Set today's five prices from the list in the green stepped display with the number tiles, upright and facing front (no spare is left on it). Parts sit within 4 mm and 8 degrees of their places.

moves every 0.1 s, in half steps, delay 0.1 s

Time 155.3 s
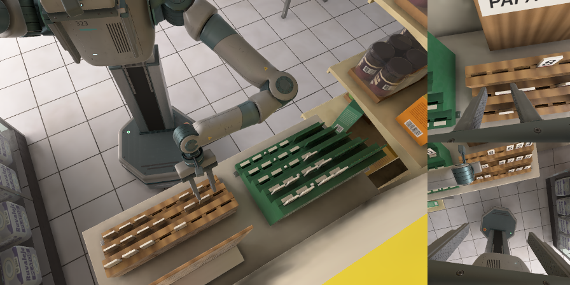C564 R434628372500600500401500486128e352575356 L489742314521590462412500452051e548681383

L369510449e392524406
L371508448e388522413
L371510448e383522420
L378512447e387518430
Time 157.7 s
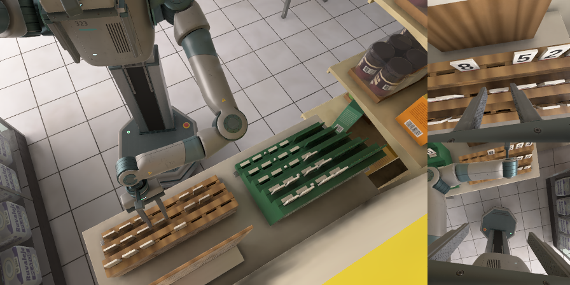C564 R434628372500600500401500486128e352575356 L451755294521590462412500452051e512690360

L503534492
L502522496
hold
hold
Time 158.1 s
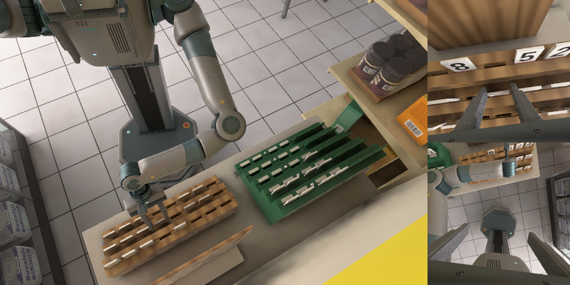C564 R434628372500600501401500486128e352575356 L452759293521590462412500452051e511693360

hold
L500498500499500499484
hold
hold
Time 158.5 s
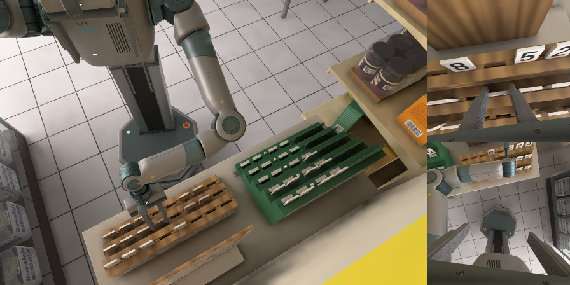C564 R434628372500600500401500486128e352575356 L452759292521590462412500452043e511693360

L500498503500500500500
L500498503500500500490
L500490503
L500482503
L499468501
L498458504e503476492
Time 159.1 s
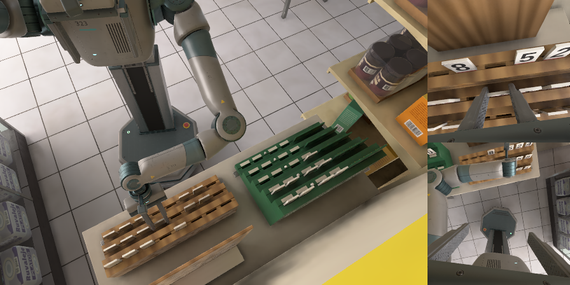C564 R434628372500600501401500486128e352575356 L452757293521590462412500452043e511692360

L497442511e507470490
L499430523e514464492
L514426542
L536430557
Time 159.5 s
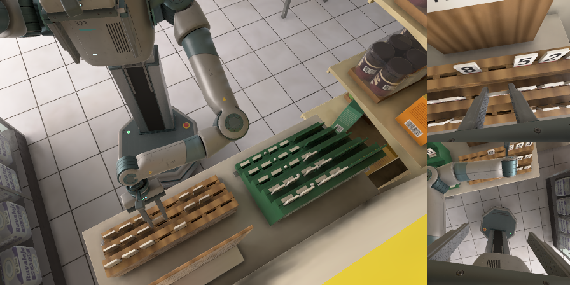C564 R434628372500600501401500486128e352575355 L452747295521590461412500452043e514687359

L571448562
L598464562
L619478559e609480566
L626484558e613478576
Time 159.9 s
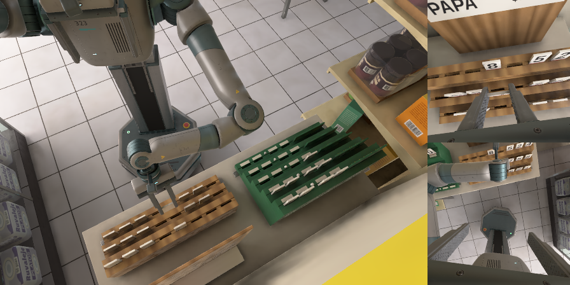C564 R434628372500600501401500486128e352575355 L466740305521590461412500452043e529683367

L626486555e611474583
L625486556
L625486556
L626486555
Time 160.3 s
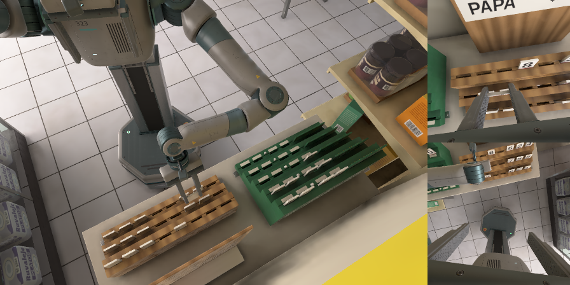C564 R434628372500600501401500486128e352575356 L491738316520590462412500452043e548679382

L626486555
L626486555e583462611
L624486555e576460615
L624486555e569454616
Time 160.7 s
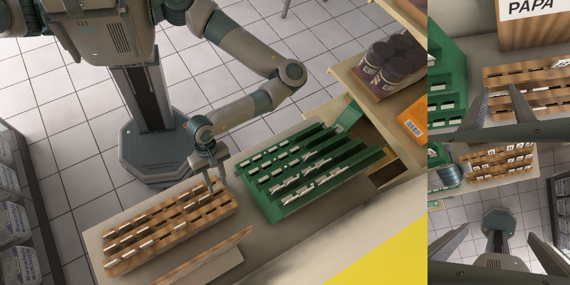C564 R434628372500600501401500486128e352575355 L510736323521590462412500452043e563674401

L624486555
L626486555
L626484555
L626484555
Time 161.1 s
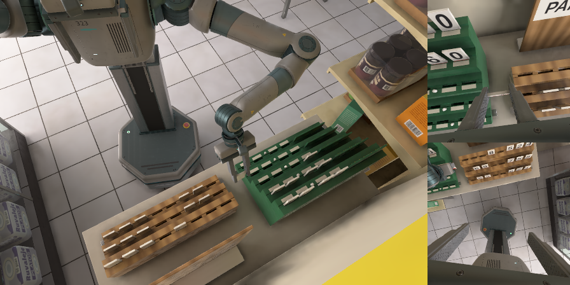C564 R434628372500600501401500486128e352575355 L531734332521590462412500452043e572666422

L625484556
L625484553
L625484556
L625486553
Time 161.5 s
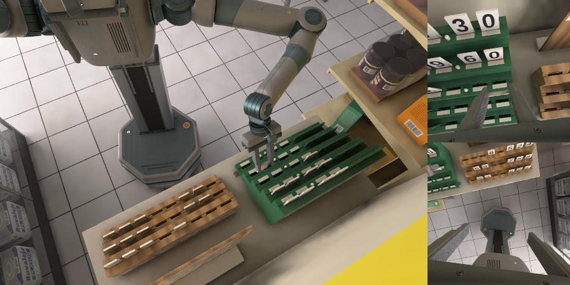C564 R434628372500600501401500486128e352575355 L552732341521590462412500452043e577658442

L625486553
L624492549
L615504533
L600518514
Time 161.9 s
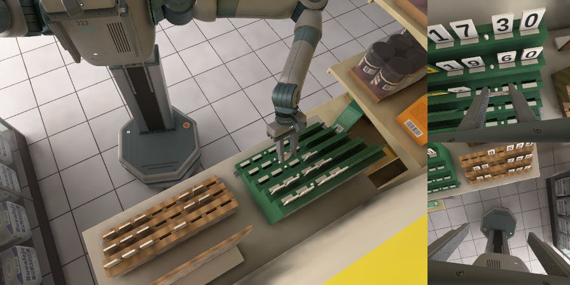C564 R434628372500600500401500486128e352575355 L573731349520590462412500452043e577652456

L572532499
L544540489
L522538488
L510530493
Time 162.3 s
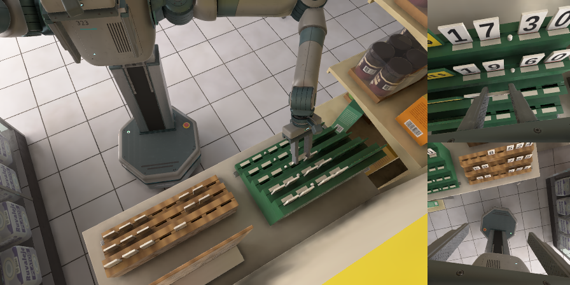C564 R434628371500600501401500486128e352575355 L584737348521590462412500452043e577653455

L503522500
L499514501
hold
L497502500
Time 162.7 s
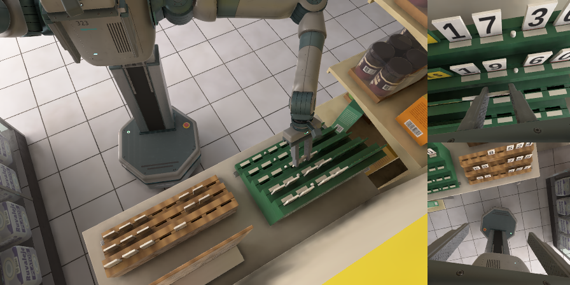C564 R434628372500600500401500486128e352575355 L584741348521590462412500452043e577654454

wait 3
L497496503
hold
hold
L496496501
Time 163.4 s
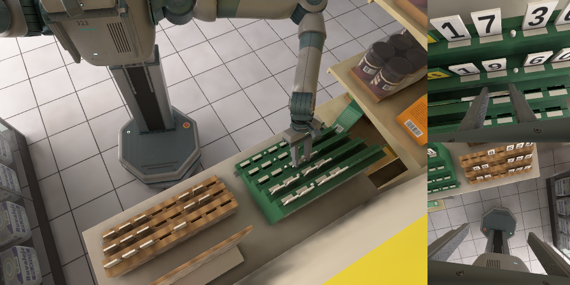C564 R434628372500600500401500486128e352575355 L584741347521590462412500452043e577654454

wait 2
L496500504
L496504504
L496510504
L497514503
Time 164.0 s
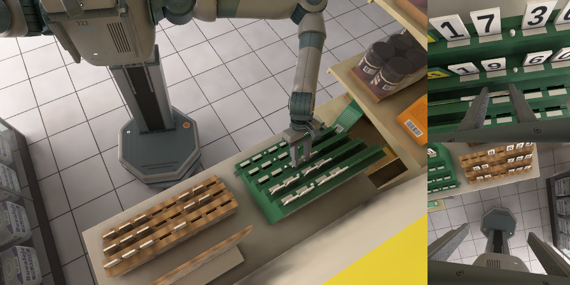C564 R434628372500600501401500486128e352575355 L584742348521590462412500452043e577654454

L497518503
L497518503
L497516503
L497514503
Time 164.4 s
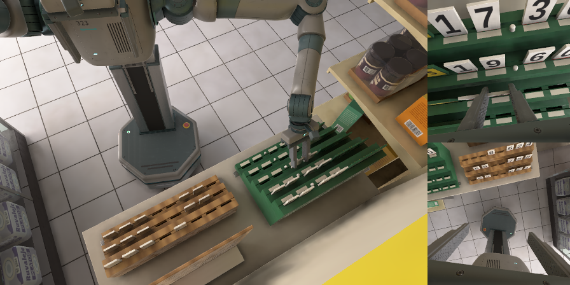C564 R434628372500600501401500486128e352575355 L584745348521590462412500452043e577655453

hold
hold
hold
L499498501
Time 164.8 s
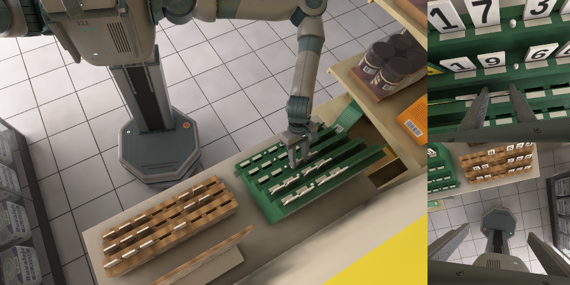C564 R434628372500600500401500486128e352575355 L584747348521590462412500452043e577655453

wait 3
L497496503500500500510
L497496503500500500508
hold
hold
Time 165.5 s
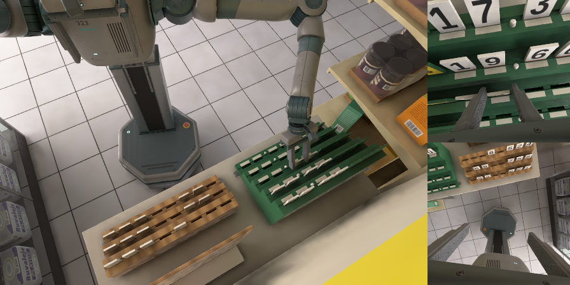C564 R434628372500600501401500486128e352575355 L584747348521590462412500452051e577655453

L499496501
L497486503
L494472508
L488448514
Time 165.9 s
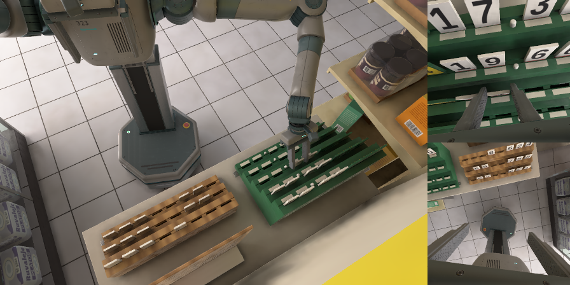C564 R434628372500600501401500486128e352575355 L584746348521590462412500452051e577655454

L477430516
L454430509
L429446500
L402470482
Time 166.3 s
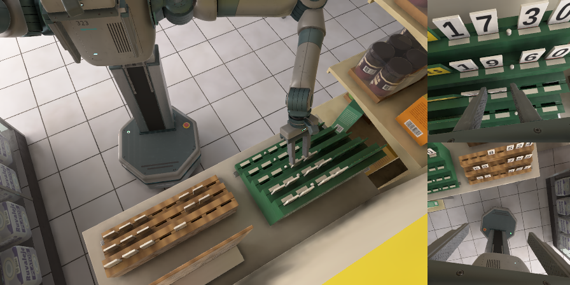C564 R434628372500600500401500486128e352575355 L579736350521590462412500452051e577652457

L384490463
L375502452e499536416
L372506446e494540402
L371506448e489540393
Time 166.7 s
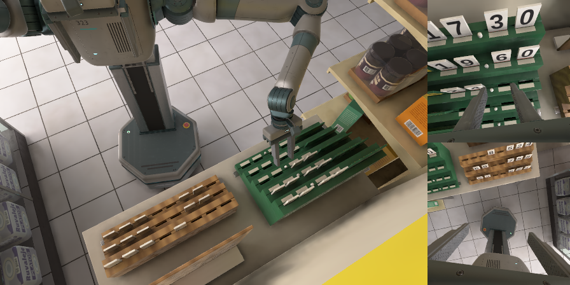C564 R434628372500600501401500486128e352575355 L560734344521590462412500452051e577657445

L371508448
L369508449
L371510448
L369510446
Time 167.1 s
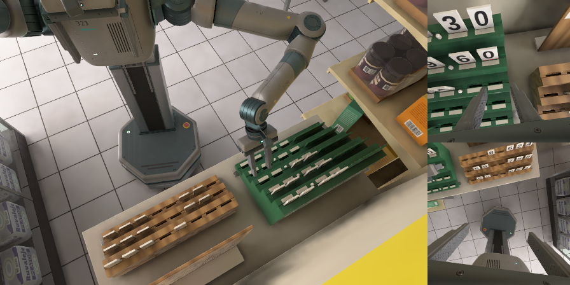C564 R434628372500600500401500486128e352575355 L539736335521590462412500452051e573665426

L369510446
L369508446e444542374
L371508448
L371508448
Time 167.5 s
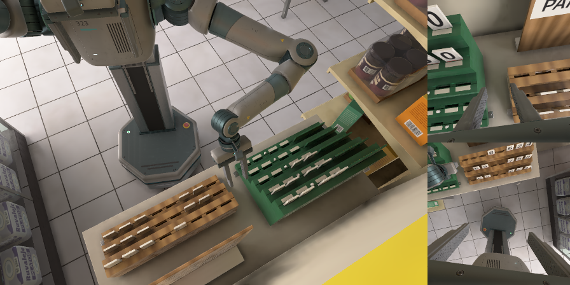C564 R434628372500600500401500486128e352575355 L518738325521590462412500452051e565673405

L371508448
L369510449
L371510448e408532391
L371510448e402528397
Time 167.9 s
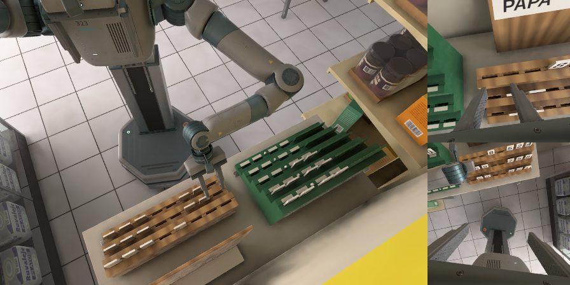C564 R434628372500600500401500486128e352575356 L496740316521590462412500452051e551680386

L371508448e398520401
L371508448
L371508448
L371508448
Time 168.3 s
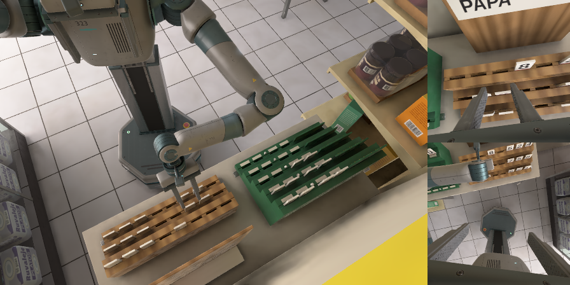C564 R434628372500600500401500486128e352575356 L475742307521590462412500452051e533683370

L371508448
L369508446e378510433
L373510448e378506441
L385516448e383504450
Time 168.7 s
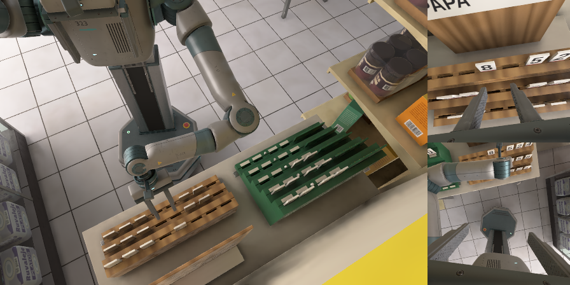C564 R434628372500600500401500486128e352575356 L453744297521590462412500452051e513686358

L402522452
L431524460
L459522470
L482516484
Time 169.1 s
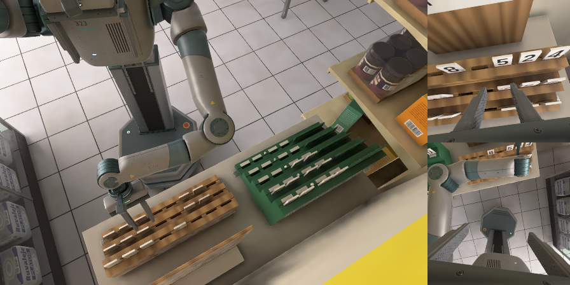C564 R433628372500600500401500486128e352575356 L438748289521590462412501452051e498687353

hold
hold
hold
hold
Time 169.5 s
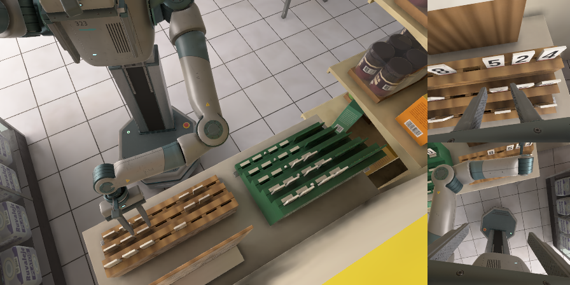C564 R434628372500600500401500486128e352575356 L437750288521590462412500452051e497688353

hold
hold
hold
L501500501
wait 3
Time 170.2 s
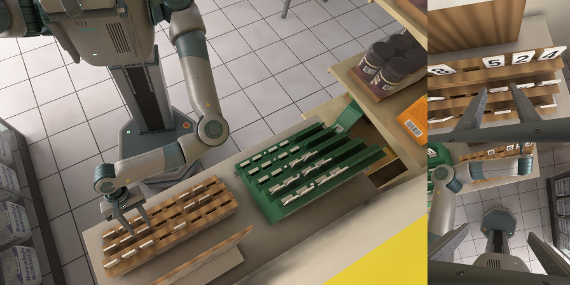C564 R434628372500600501401500486128e352575356 L437750288521590462412500452051e497688353

L503516497
L506534492
L509546489
L506544489
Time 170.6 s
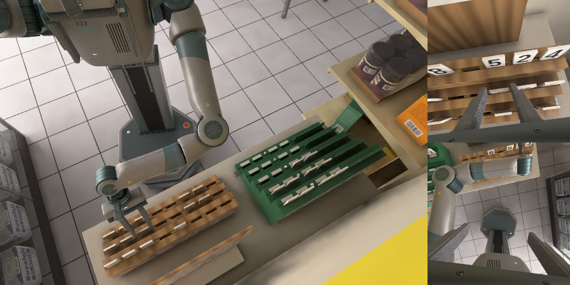C564 R434628372500600500401500486128e352575356 L438754286521590462412500452051e497690354

L505534493
L502522496
hold
hold
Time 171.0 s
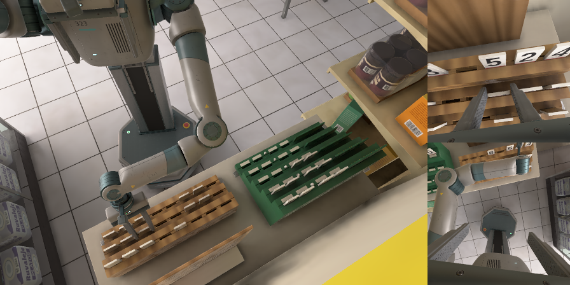C564 R434628372500600501401500486128e352575356 L438759285521590462412500452051e496692355

hold
L499498501500500500484
hold
hold
L500498503
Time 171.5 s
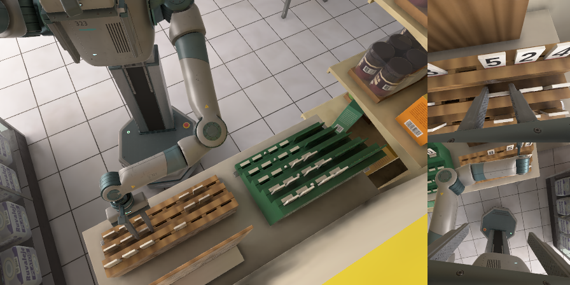C564 R434628372500600501401500486128e352575356 L438759285521590462412500452043e496692355

L500496503500500500490
L500490503500500500490
L500482503
L500470503e505480493
L500458503
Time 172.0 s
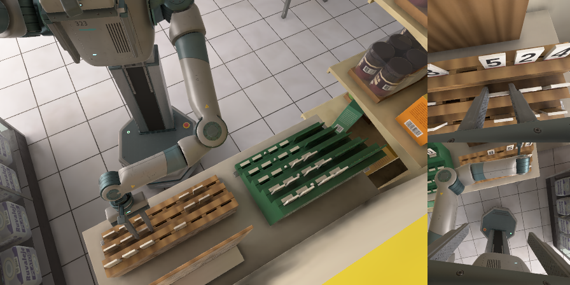C564 R434628372500600501401500486128e352575356 L438757285521590462412500452043e497691355

L500440511
L502428526
L518424543
L541430557
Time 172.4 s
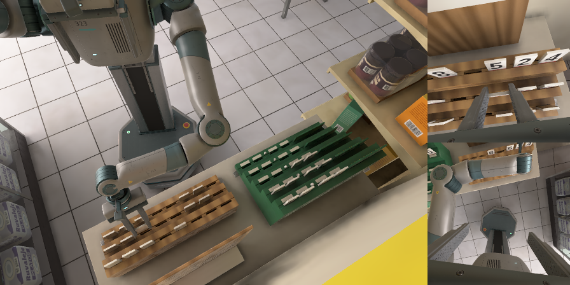C564 R433628372500600501401500486128e352575356 L439747288521590462412500452043e500686353

L575448564e588480525
L605464564e611484542
L625478562e622484553
L632484558
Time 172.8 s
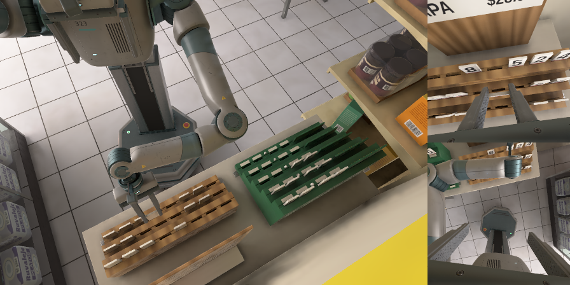C564 R434628372500600501401500486128e352575356 L454739298520590461412500452043e517684359

L633486557
L632486558
L632486558e614480586
L632486558e611474591
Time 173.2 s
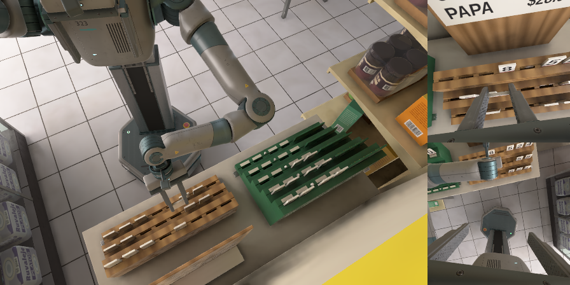C564 R434628372500600501401500486128e352575356 L476737307520590462412500452043e537681372

L631486557e605470596
L631486557e600470603
L629484558e592470609
L629484558e586468614
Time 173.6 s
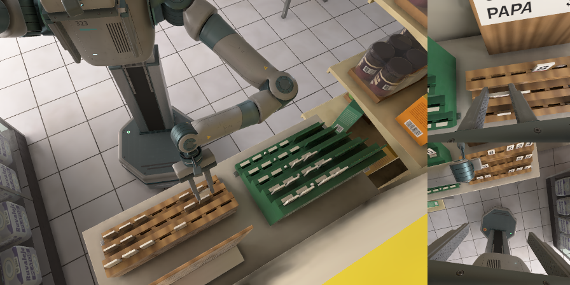C564 R434628372500600501401500486128e352575355 L499735317520590462412500452043e555676390

L628484556e578464618
L629484555e573462623
L629484555e564456623
L631484557
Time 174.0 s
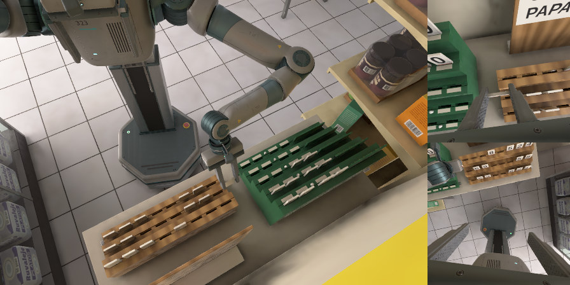C564 R434628372500600501401500486128e352575355 L521733326520590462412500452043e568670410

L631484557
L629484558
L629486555
L629488552
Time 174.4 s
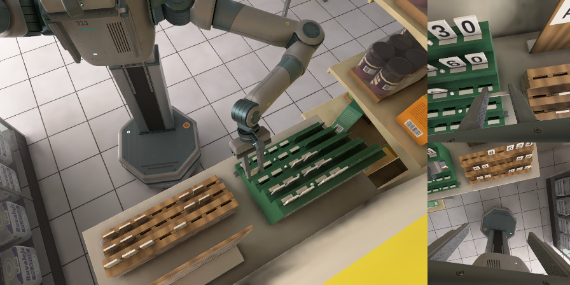C564 R434628372500600501401500486128e352575355 L543731335521590462412500452043e575662432

L622500538
L609516522
L578532502
L550540489
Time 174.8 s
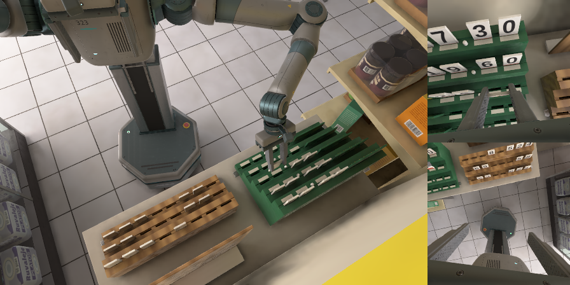C564 R434628372500600500401500486128e352575355 L562733339520590462412500452043e577658444

L526540487
L512532492
L503522497
L500514500
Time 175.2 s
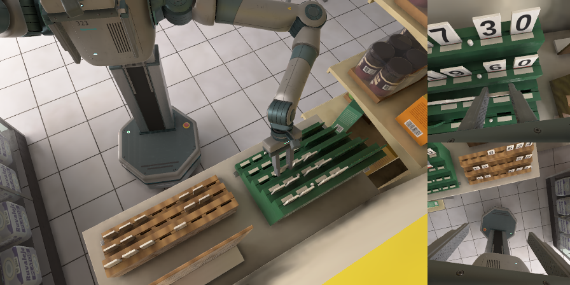C564 R434628371500600501401500486128e352575355 L566740338521590462412500452043e576660442

hold
hold
hold
hold
L497498503
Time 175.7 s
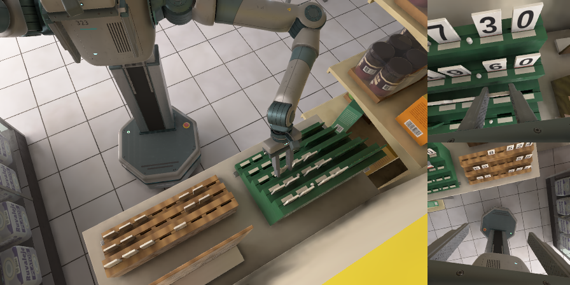C564 R434628372500600501401500486128e352575355 L566741337521590462412500452043e576660442

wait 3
L496496501
hold
hold
L496502501
L496508501
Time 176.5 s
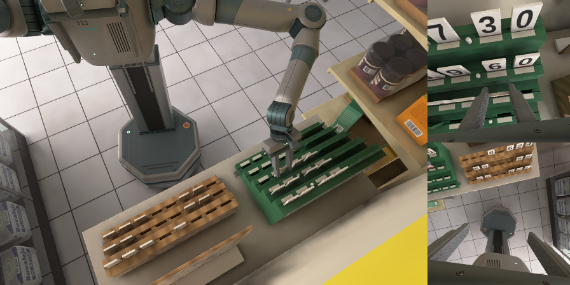C564 R434628372500600501401500486128e352575355 L566741337521590462412500452043e576660442

L496514501
L497516503
L497518503
L497518503
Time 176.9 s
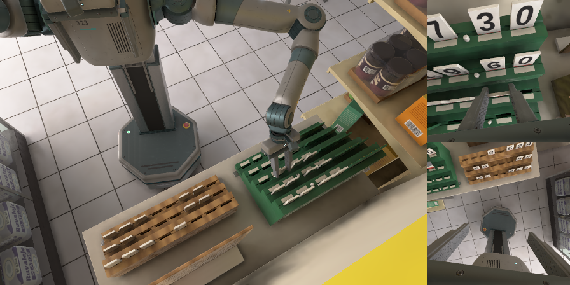C564 R434628372500600501401500486128e352575355 L565743337521590462412500452043e576661441

L499516501
L499514501
hold
hold
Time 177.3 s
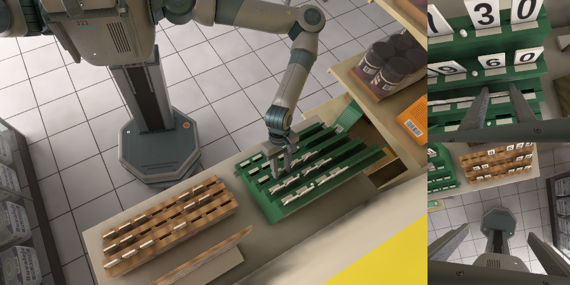C564 R434628372500600501401500486128e352575355 L565747337521590462412500452043e576662441

hold
L497498503500500500510
L497498503500500500508
hold
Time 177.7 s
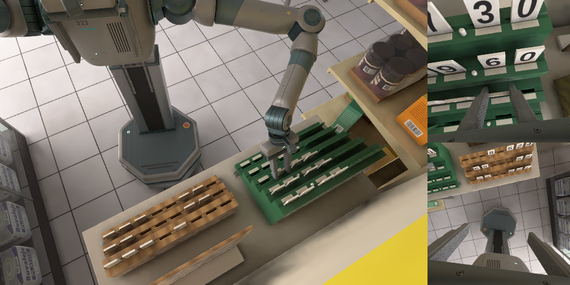C564 R434628372500600500401500486128e352575355 L565747337521590462412500452053e576662441

hold
hold
L496486504
L494470508
